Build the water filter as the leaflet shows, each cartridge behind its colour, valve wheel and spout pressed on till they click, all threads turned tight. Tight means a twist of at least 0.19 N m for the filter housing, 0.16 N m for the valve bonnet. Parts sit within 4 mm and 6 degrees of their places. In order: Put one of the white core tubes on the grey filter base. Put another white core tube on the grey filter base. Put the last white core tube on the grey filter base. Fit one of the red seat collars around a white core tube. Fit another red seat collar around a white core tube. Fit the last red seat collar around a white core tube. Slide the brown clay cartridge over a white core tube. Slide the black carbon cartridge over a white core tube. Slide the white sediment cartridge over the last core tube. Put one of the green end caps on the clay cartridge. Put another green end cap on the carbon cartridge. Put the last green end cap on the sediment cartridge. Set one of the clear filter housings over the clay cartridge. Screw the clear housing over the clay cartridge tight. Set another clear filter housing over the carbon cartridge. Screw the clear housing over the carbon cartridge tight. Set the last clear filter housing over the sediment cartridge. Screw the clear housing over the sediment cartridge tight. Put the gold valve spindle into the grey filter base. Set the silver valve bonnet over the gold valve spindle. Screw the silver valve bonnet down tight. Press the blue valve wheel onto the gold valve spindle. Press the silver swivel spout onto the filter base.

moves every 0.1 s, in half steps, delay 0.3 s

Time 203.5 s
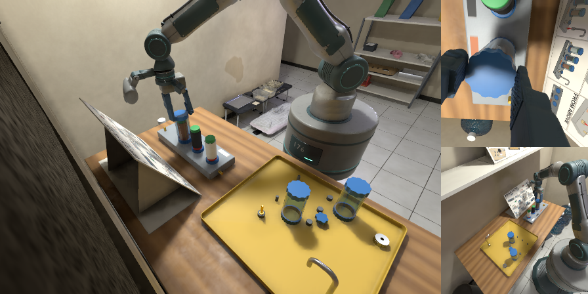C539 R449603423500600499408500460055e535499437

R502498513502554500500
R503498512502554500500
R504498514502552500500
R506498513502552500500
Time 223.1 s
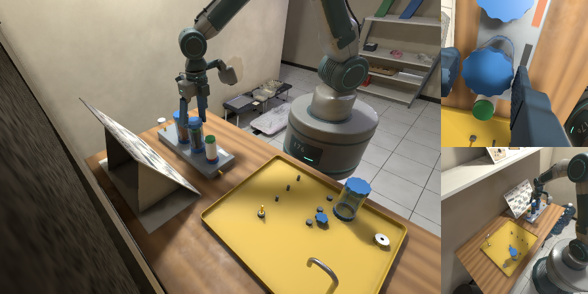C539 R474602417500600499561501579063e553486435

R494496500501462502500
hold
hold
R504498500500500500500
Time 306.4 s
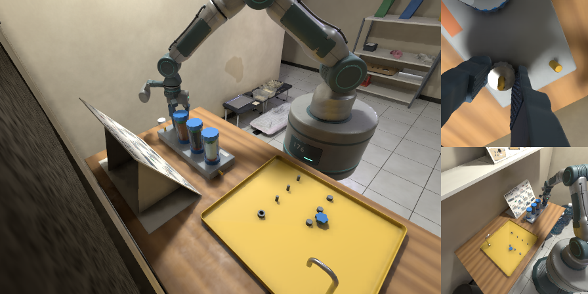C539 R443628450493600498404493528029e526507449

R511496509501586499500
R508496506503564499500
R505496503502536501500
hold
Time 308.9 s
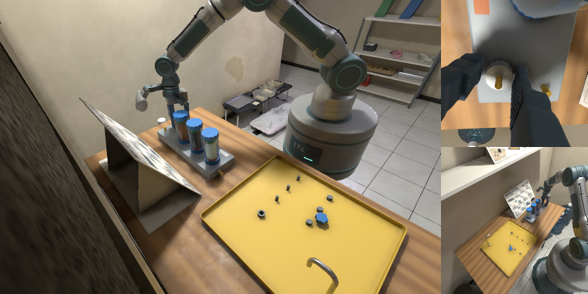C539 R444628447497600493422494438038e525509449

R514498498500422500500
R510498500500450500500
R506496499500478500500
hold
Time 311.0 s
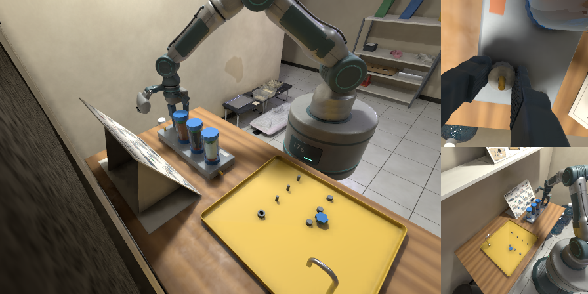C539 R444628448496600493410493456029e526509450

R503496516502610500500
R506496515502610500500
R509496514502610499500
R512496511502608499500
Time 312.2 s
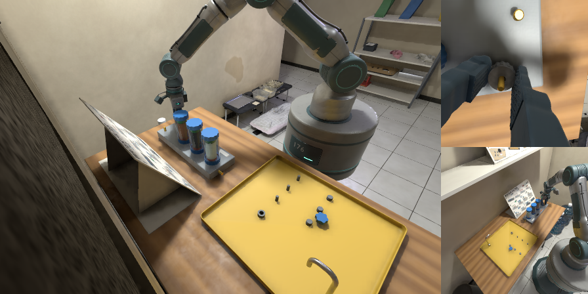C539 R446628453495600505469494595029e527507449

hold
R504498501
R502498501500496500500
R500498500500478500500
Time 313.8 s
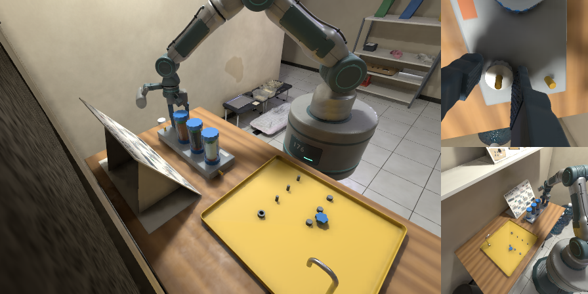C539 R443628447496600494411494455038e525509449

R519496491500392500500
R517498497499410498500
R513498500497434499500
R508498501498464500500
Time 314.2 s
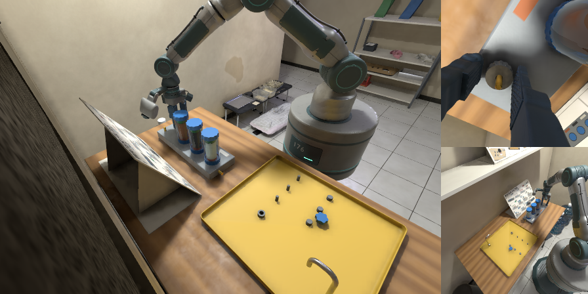C539 R446628445501600492470493405038e525509449

R506496500500488500500
hold
hold
R502498500
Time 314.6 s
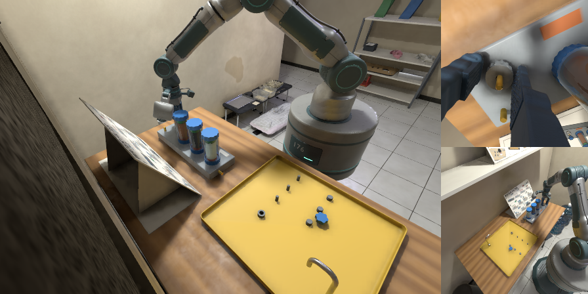C539 R448628445504600492501492400038e525509449

hold
hold
R504498498
hold
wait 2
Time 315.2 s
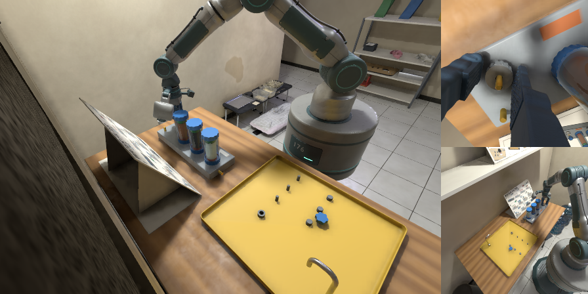C539 R448628445504600493500493400038e525510448

R502496504500500500481
R502496506
hold
R502496502500504500500
R500496500500524500500
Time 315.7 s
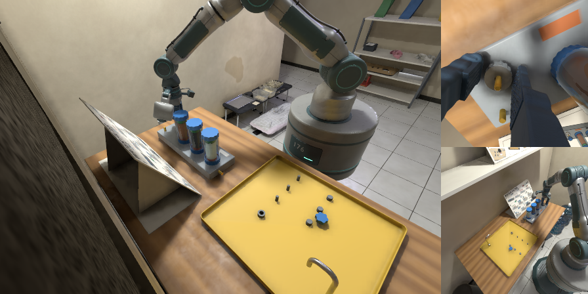C539 R448628445504600493500493400038e525510449

R498496500500548500500
R494496500502576502500
R491496504502598502500
R491496505500610500500
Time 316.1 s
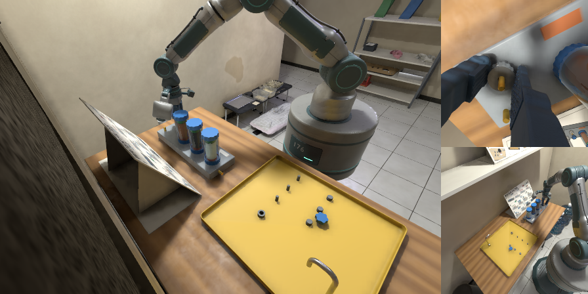C539 R447628446503600492489492401030e525509449

R492496509500612500500
R494496511503610500500
R498496513503610500500
R500496513502612501500
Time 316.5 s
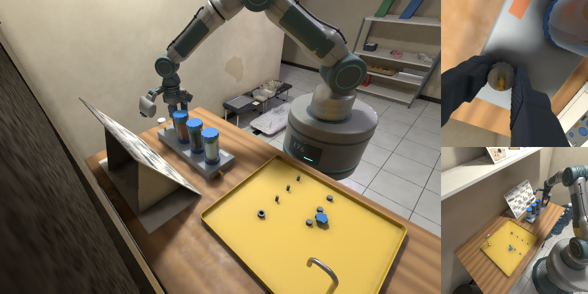C539 R445628446498600492427492432030e525509450

R504496516500612500500
R507496514500610498500
R510496513502610498500
R513496512502610499500
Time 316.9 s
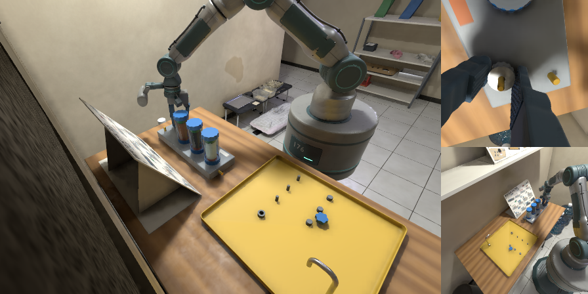C539 R443628449493600496400493505030e526507450

R515496509502608499500
R515496507501590499500
R515496503501566498500
R511496501501536498500
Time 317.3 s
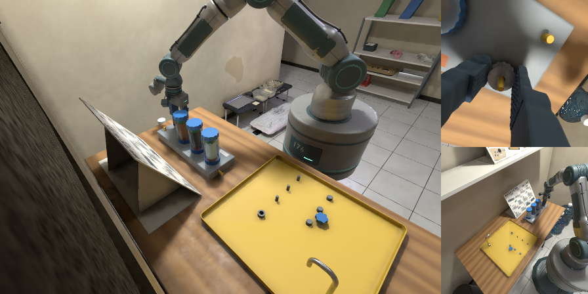C539 R444628452492600502434493575030e527507449

hold
hold
hold
R504496499501498498510
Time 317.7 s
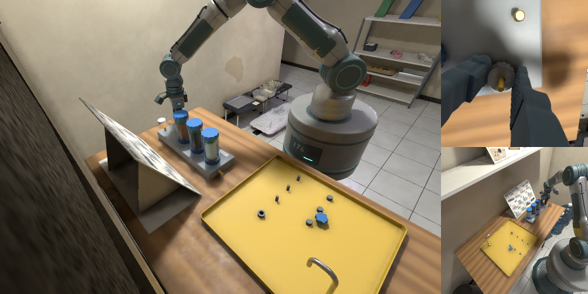C539 R446628453494600505469493595030e527507448

R504496501501494498508
R500496500500476500500
R496496499500452500500
R491498495500422500500
R489498490498400499500
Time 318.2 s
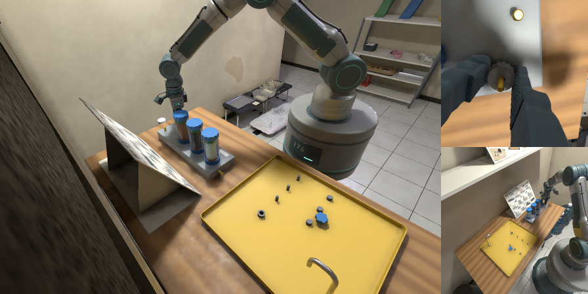C539 R446628453495600505467493594040e527507449

R492496487498390499500
R493496484499390501500
R499496482499390503500
R502498482498390501500
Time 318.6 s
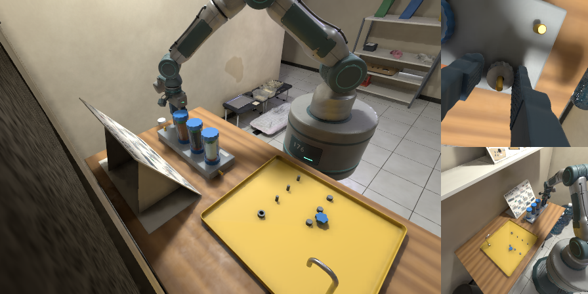C539 R443628452493600501420494559038e526508449

R507496483498388500500
R509498482498388500500
R512496485498390499500
R513498487500390500500
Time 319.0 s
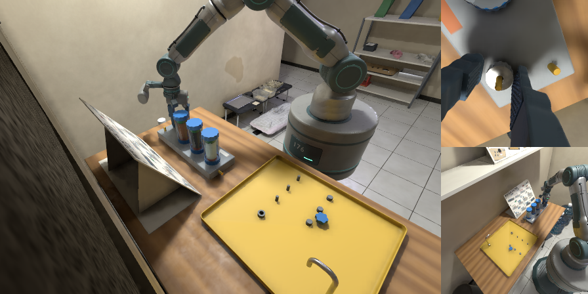C539 R443628448494600496402494484038e525509449

R517496491499390502500
R520498493497394500500
R517496497497410499500
R512498498500434500500
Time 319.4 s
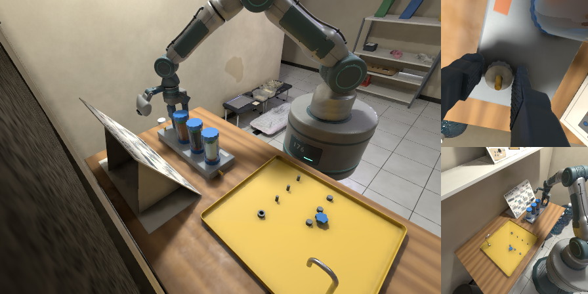C539 R445628445499600493444493418038e525509449

R508496499500464500500
hold
hold
hold
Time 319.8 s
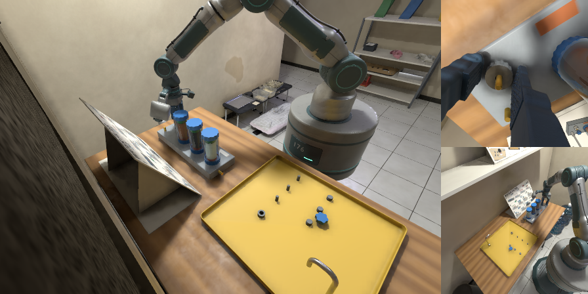C539 R448628445503600493498493400038e525509448

R502498504500500500481
R502498506
hold
R502496502500504500500
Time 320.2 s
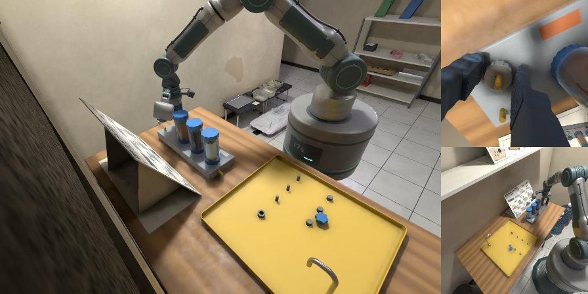C539 R448628445504600492500492400038e525510449

R500496500500524500500
R498496500502548500500
R494496500502578500500
R491496504502598500500
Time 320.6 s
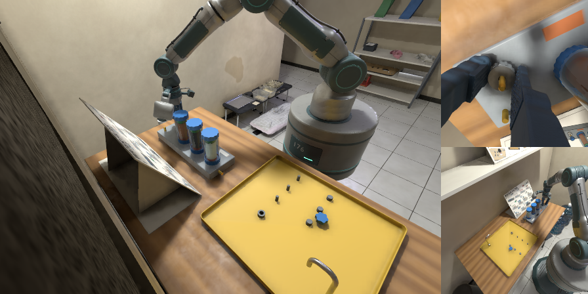C539 R448628446504600492498492400029e525510449

R489496506500610500500
R492496509501612502500
R494496511503610500500
R496496512503610500500
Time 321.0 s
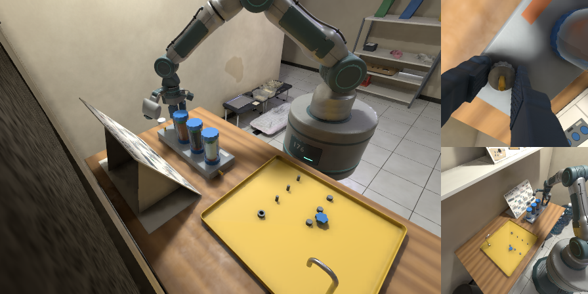C539 R445628446500600491443493418029e525509450

R498496513502610501500
R501496513502610500500
R505496514502610500500
R508496513502612500500
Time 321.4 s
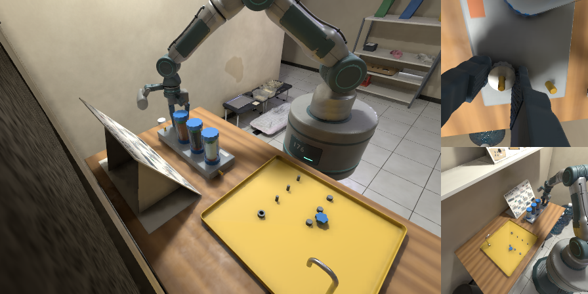C539 R444628449494600495401493485029e526508450

R511496513502612499500
R514496510500608500500
R513496507500588500500
R509496504501566498500
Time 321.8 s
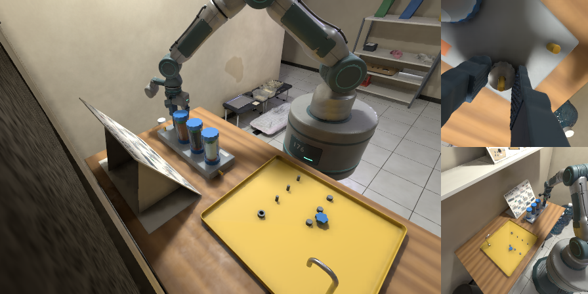C539 R444628452492600501421493561029e527507449

R508496502501536498500
R504496500
hold
R503496499500500500500
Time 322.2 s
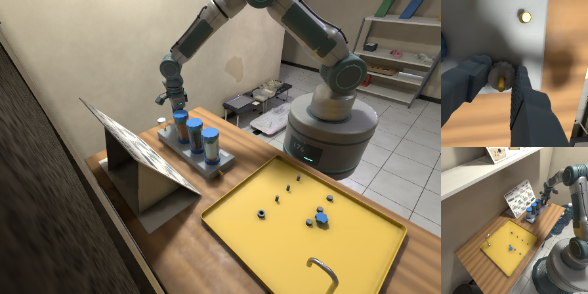C539 R446628453495600505467493594029e527507449

R503496499500500500510
R502496501500500500509
R502496501500496500500
R497496501500476500500
R496496501500452500500
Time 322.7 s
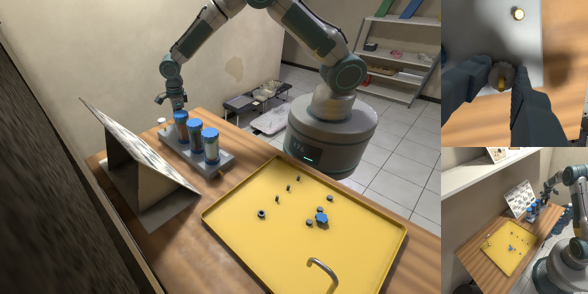C539 R446628453495600505469493595029e527507449

R491498496500424500500
R491498491500402500500
R493496485499392502500
R495496483499390501500
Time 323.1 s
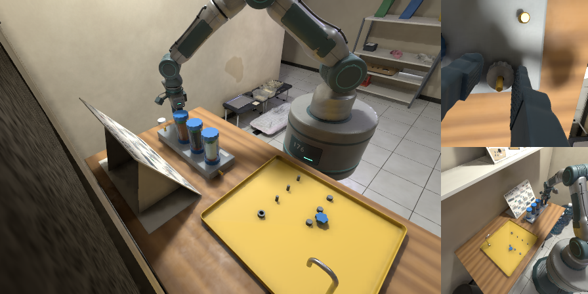C539 R445628453494600504448493585038e526508449

R498496482498388501500
R502498482498388501500
R506496483498390500500
R509496484498390500500
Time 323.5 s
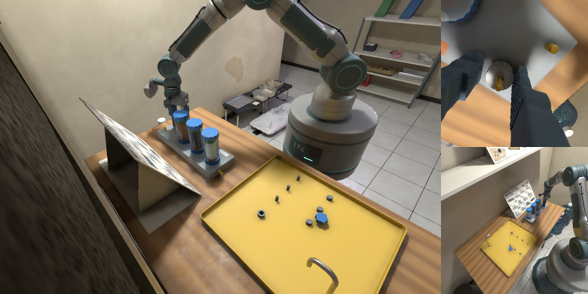C539 R443628450493600498403493524038e526508449

R512498485498390500500
R515498487500388500500
R518496489499388502500
R519496491498394501500
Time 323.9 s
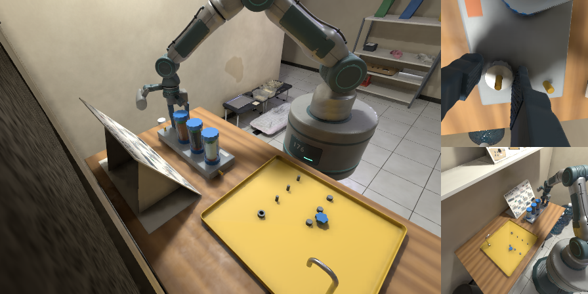C539 R444628447497600493416493447038e525509449

R517496497499412498500
R513498500499434498500
R506498499500464500500
R506498500500488500500
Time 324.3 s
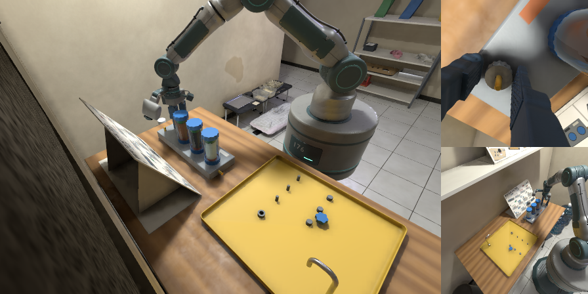C539 R447628445502600492478493403038e525509449

R504496500
hold
R502496500500500500481
R502498502
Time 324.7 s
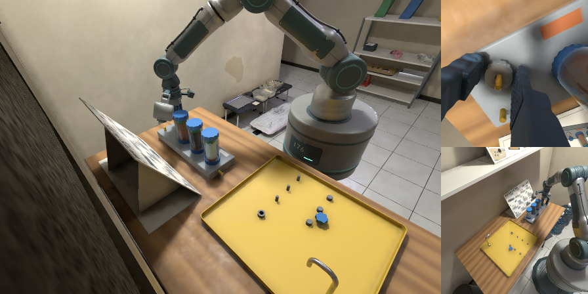C539 R448628445504600493501493400038e525510448

R502498506
hold
R502494500500504500500
R500496500500524500500
R496496500500548500500
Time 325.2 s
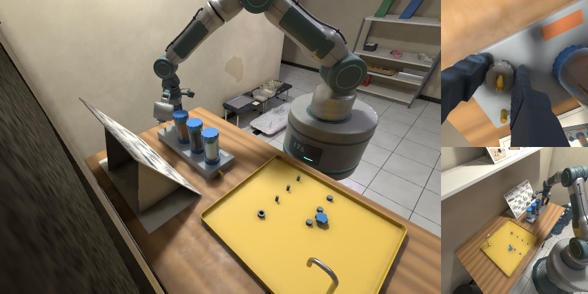C539 R448628446504600492501492400030e524510449

R492496503502578500500
R491496504502598500500
R489496506503608501500
R492496510503610501500
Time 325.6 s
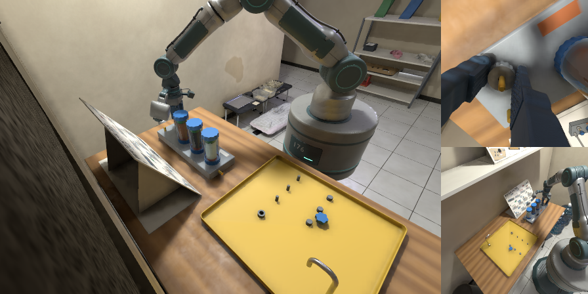C539 R447628446503600492477492403029e524510449

R494496511503612500500
R496496512502610501500
R499496513502610501500
R501496515502610500500
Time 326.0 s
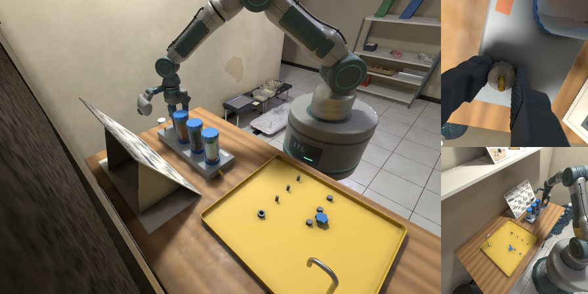C539 R444628447496600492415493447029e525509450

R505496514502612500500
R508496513500612500500
R511496511500610500500
R513496509502606499500
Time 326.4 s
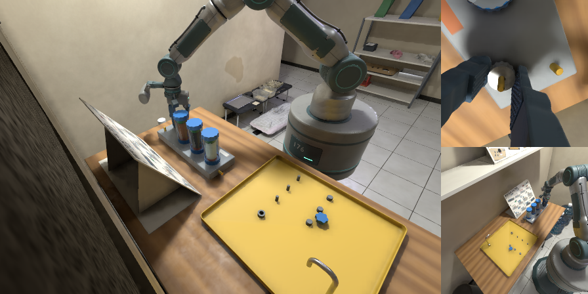C539 R443628450492600498403493524029e526508449

R513496507501590499500
R510494503501566498500
R506494501500536500500
hold
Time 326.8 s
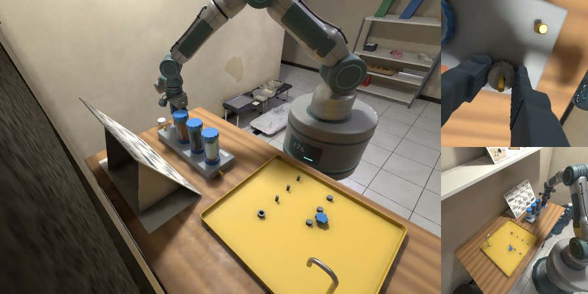C539 R445629453493600504448493585029e527507449

R503494499500502500500
hold
R503494499500500500510
R502494501500500500508
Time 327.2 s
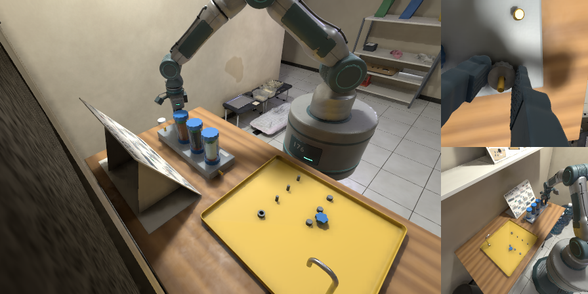C539 R446629453495600505469493595029e527507449

R502494501500496500500
R498496499500476500500
R496498501500452500500
R493498497500422500500
R491498491500402500500
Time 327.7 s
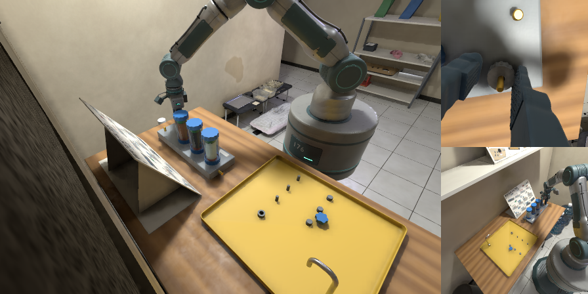C539 R446628453494600505467493594038e527507449

R492498484500392500500
R495496483499390501500
R498496482498388501500
R502496482498388501500
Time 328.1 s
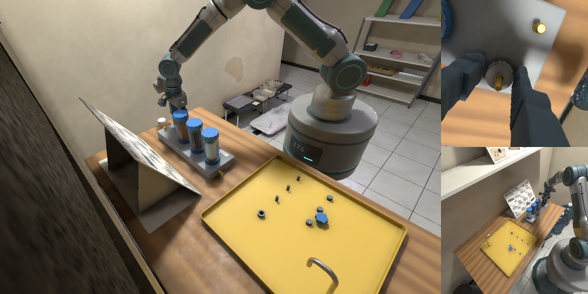C539 R443628452493600502420493560038e526508449

R506498483498390500500
R509498484498390500500
R512498485498390499500
R515496487500390500500
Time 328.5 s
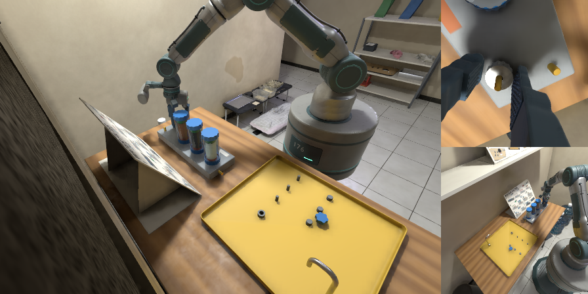C539 R443628448494600495402493483038e525509449

R519496489500390500500
R520496493498392501500
R516498496497410499500
R513496500499434498500
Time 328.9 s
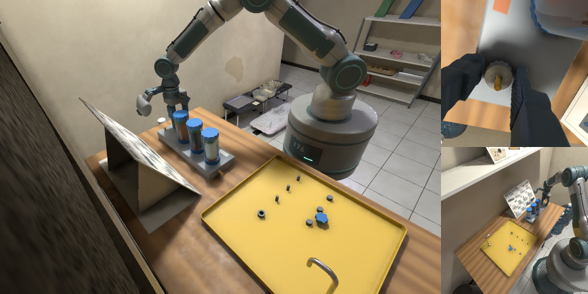C539 R445628446499600493443493418038e525510449

R506496501500464500500
R504496500500488500500
hold
hold
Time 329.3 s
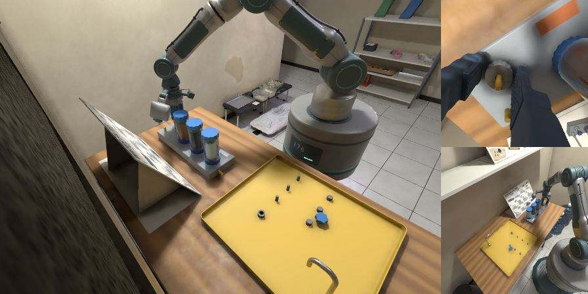C539 R447628445504600493498493400038e525510448

R504498502500500500481
R504498506
hold
R502496502500504500500
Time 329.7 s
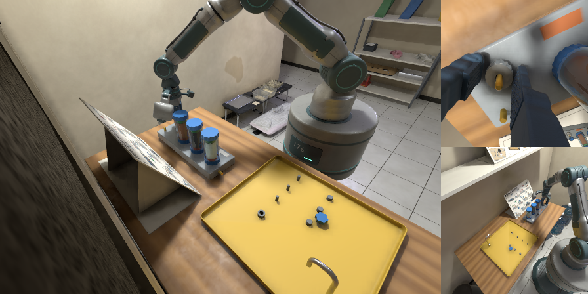C539 R447628445504600493500493400038e524510449

R500496500500524500500
R496496500500548500500
R492496503502578500500
R491496504502598502500
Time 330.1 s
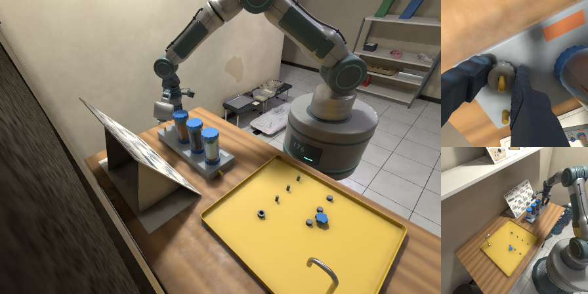C539 R448628446504600492498492400029e524510449

R490496508503608501500
R492496510501610502500
R494496511501612501500
R496496512503610500500
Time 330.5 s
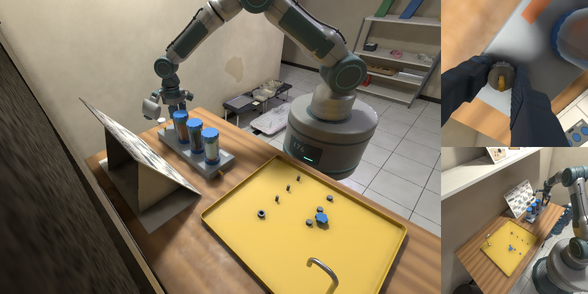C539 R445629446499600492443493418029e525509450

R498496514503610499500
R501496515502610500500
R505496514502612500500
R508496513502610500500
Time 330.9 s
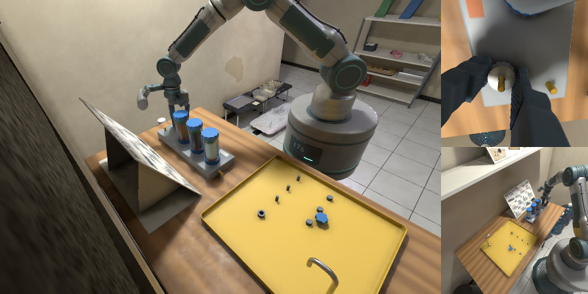C539 R443629449494600495401493485029e526508450

R511496513502610499500
R512496511500608500500
R513496507500590500500
R509496504501566498500
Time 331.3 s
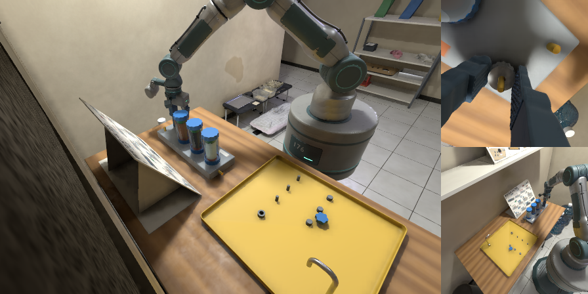C539 R444629452492600501420493560029e527507449

R506496501501536498500
R504496500
R503496499500502500500
hold
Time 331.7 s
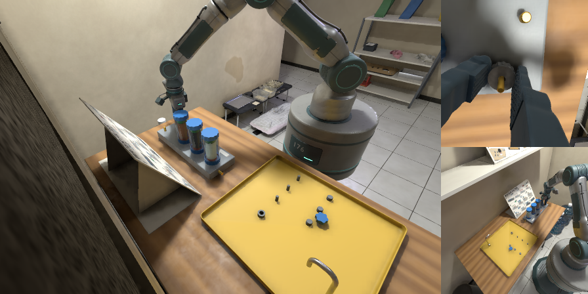C539 R446629453495600505467493594029e527507449

hold
R502496501500500500510
R502496501500496500508
R497494501500476500500
R496496501500452500500
